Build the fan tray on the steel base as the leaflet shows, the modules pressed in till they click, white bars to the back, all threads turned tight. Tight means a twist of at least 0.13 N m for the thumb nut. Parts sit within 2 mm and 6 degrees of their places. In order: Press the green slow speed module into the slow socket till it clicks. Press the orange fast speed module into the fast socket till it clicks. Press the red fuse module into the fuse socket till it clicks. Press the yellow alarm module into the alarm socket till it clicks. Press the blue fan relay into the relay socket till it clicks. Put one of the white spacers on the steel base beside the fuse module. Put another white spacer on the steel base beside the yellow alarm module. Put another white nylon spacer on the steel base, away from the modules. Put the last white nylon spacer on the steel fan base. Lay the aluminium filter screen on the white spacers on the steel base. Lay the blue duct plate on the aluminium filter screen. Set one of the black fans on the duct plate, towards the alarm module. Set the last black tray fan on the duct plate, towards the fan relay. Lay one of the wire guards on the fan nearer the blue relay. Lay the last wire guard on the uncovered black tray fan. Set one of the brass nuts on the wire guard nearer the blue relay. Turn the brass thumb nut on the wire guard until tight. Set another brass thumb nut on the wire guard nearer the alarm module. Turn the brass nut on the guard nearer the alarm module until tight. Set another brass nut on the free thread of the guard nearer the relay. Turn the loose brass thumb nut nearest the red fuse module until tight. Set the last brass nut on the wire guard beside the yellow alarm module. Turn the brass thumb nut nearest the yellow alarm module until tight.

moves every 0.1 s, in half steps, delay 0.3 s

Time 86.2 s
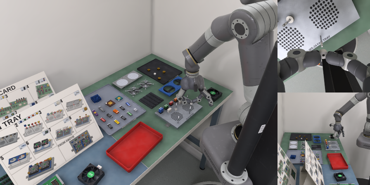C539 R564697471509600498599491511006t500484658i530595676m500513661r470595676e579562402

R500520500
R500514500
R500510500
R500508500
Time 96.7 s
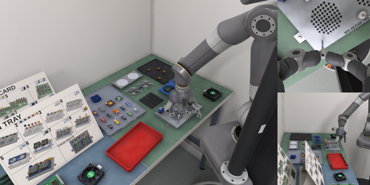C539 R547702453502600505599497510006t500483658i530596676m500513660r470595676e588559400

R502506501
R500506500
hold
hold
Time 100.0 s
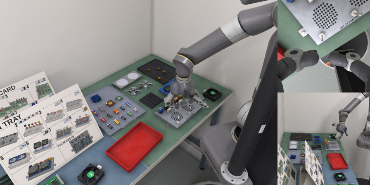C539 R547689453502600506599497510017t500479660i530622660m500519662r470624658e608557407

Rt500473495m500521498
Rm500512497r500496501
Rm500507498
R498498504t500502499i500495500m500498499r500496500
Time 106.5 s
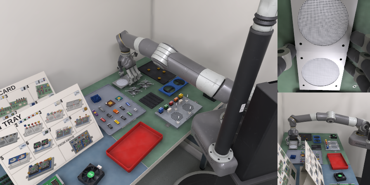C539 R476716555501600498572498431088t500440676i530551678m500551678r470551678e527630474

R503482499
R506470496t500515499i500491499m500491499r500492499
R511462492
R522458482
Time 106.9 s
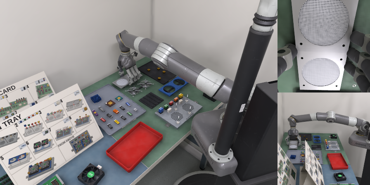C539 R476715555502600498572498431086t500442676i530551678m500551678r470551678e527629474

R538458471501502498500
R553456463
R563458455
R573460448
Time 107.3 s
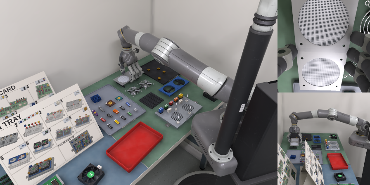C539 R480707552501600499572498430085t500443676i530551678m500551678r470551678e527621470

R577460443
R580462442
R582464443498502499500
R582466443
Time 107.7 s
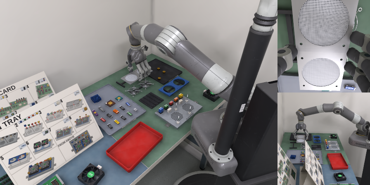C539 R495698542501600499571499430085t500443676i530551678m500551678r470551678e530603456

R580466442e541442446
R576466447e543448450
R569466451e549450457
R555472462499502497500e544462468
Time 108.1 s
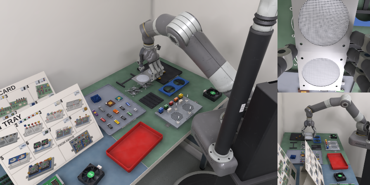C539 R510691530500600499571499429085t500443676i530551678m500551678r470551678e539585444

R539480474e532474479
R519490487
hold
hold
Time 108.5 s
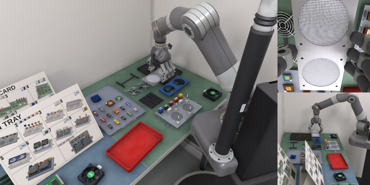C539 R525684519500600499570499429085t500443676i530551678m500551678r470551678e549574433

hold
B499500500
B491500500
B476500500
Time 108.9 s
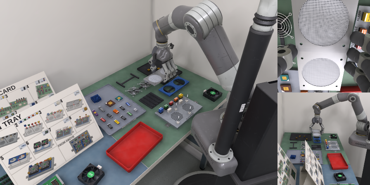C539 R528683517501600499570498429085t500443676i530551678m500551678r470551678e552572432

B462500500
B455500500
B458500500
B469500500
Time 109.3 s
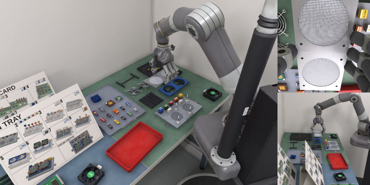C539 R529683514502600498570497429085t500443676i530551678m500551678r470551678e553572428

B485500500
hold
hold
hold
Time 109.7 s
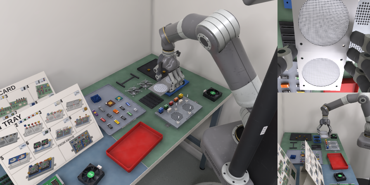C539 R534683495501600499570498429085t500443676i530551678m500551678r470551678e557572410

hold
hold
hold
R517510483
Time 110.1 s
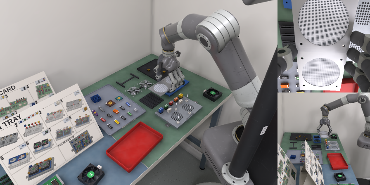C539 R534683495502600499570498429085t500443676i530551678m500551678r470551678e558572410

R536520466
R553526452
R565532442
R566534438
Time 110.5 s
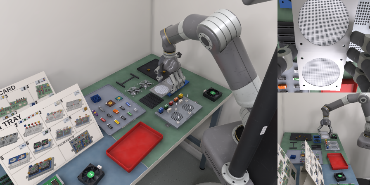C539 R536685493502600499570498429085t500443676i530551678m500551678r470551678e559572409

R560532442498502499500
R547528456
R531524471
R514514484
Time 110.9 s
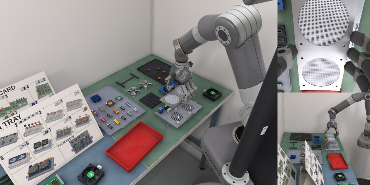C539 R550692480501600499570498429085t500443676i530551678m500551678r470551678e569566404

R504504497
hold
hold
R501514498
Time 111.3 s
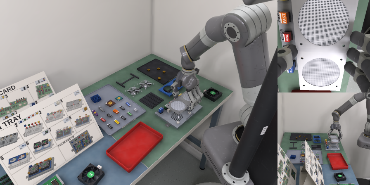C539 R556696474501600498570498428085t500443676i530551678m500551678r470551678e574563402

R501526498501500498500
R498522499
R498510499
R500504500502498501500
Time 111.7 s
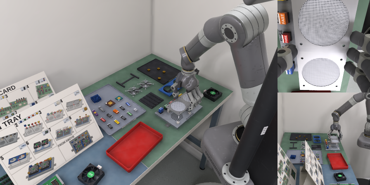C539 R556697474502600498570498428085t500443676i530551678m500551678r470551678e572564402

R502504501
R500506500
R500506500
R500506500
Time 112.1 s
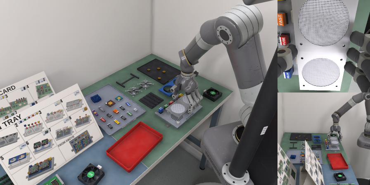C539 R556701474502600499570498429085t500443676i530551678m500551678r470551678e569565403

R500506500
hold
hold
hold
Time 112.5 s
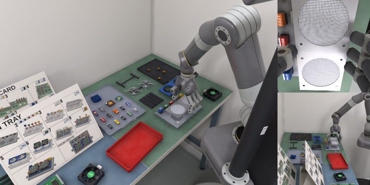C539 R556702474502600499570498429085t500443676i530551678m500551678r470551678e568566404

hold
hold
R501500498
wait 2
R500512500
R500526500
R502530501
R500530500t500511500i500494500m500494500r500494500
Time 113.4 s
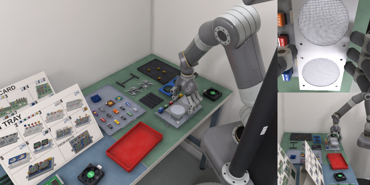C539 R556703474502600499570498429085t500443676i530551678m500551678r470551678e568566404

R501528498t500504500i500498500m500498500r500498500
R501524498t500499500i500501500m500501500r500501500
R502512501t500498500i500502500m500502500r500502500
R502502501t500497500i500504500m500504500r500504500
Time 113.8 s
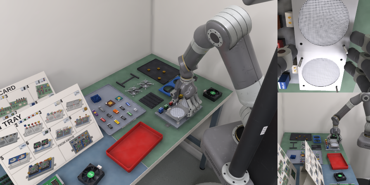C539 R556708474502600499570498429085t500443676i530551678m500551678r470551678e563569407

Rt500496500i500504500m500504500r500504500
R500496500m500504500r500504500
R499474502t500497500i500505500m500505500r500505500
R498450504t500500499
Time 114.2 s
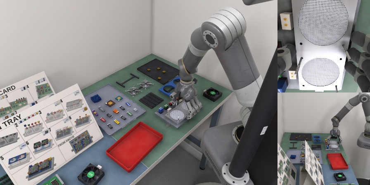C539 R556712474502600499570498429089t500440676i530553678m500552678r470552678e561570408

R494428517t500501500r500503500
R491418538
R485432570
R477454595
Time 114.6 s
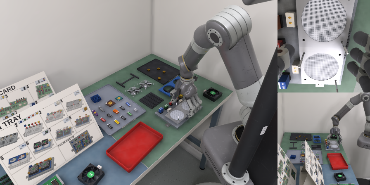C539 R556707474502600499570498429098t500437676i530558678m500558678r470558678e565568406

R473484609498500499500
R473506613
R476522612
R476534608
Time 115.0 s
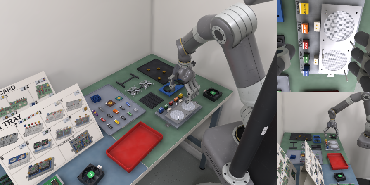C539 R552692489502600499570498429098t500438676i530559678m500559678r470559678e565568408

R477544595501498503500
R482546580
R490542555
R493536530
